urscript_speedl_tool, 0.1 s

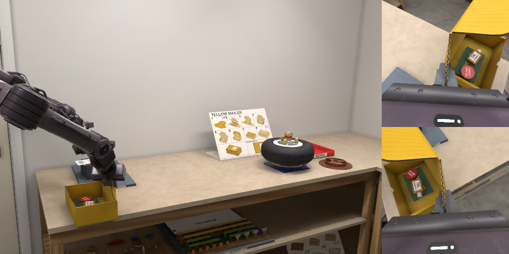R -282 508 1302, 1 71 71, 100 -2 1, 2. L -403 507 1545, 57 70 -43, -61 2 -79, 2. Base. Camera 664, 0 22 98, 100 -1 0

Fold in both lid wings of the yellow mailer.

speedl(in_tool([-0.008, -0.026, 0.000, -0.49, 0.10, 0.31]), a=5) # right
rq_move(255) # right
speedl(in_tool([-0.007, 0.025, -0.002, 0.52, 0.07, -0.33]), a=5) # left
rq_move(255) # left
set_base([0.000, 0.000, 0.00])
